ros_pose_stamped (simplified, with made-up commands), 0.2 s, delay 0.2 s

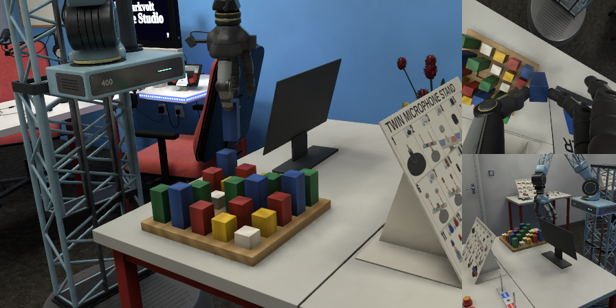R 532 46 1032, -8 3 -100, -48 87 7, 29, tips 0 -28 175, 30 95 176, 0 25 177, -30 96 176. Camera 1394 -863 1302, -66 68 -31, 73 67 -7
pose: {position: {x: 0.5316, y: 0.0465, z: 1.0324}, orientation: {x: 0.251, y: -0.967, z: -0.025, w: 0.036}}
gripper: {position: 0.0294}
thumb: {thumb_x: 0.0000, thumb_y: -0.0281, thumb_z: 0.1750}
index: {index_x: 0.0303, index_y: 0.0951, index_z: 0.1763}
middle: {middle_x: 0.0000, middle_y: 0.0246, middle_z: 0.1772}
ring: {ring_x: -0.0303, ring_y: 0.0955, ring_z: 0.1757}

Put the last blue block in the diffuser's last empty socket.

pose: {position: {x: 0.5846, y: -0.0433, z: 1.0392}, orientation: {x: 0.160, y: -0.986, z: -0.033, w: 0.045}}
gripper: {position: 0.0148}
thumb: {thumb_x: 0.0000, thumb_y: -0.0068, thumb_z: 0.1673}
index: {index_x: 0.0303, index_y: 0.0950, index_z: 0.1764}
middle: {middle_x: 0.0000, middle_y: -0.0077, middle_z: 0.1634}
ring: {ring_x: -0.0303, ring_y: 0.0948, ring_z: 0.1756}
